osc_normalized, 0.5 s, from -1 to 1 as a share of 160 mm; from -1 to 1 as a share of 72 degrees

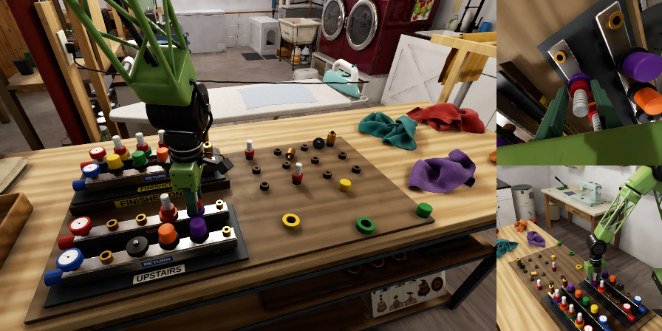R 641 126 939, 0 1 -100, -95 -32 0, 39. Base. Camera 272 -137 1367, 76 27 -59, 33 -94 0

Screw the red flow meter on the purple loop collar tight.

[0.000, 0.000, 0.000, 0.000, 0.000, 0.004, 0.63, 0.000, 0.000, 0.000]
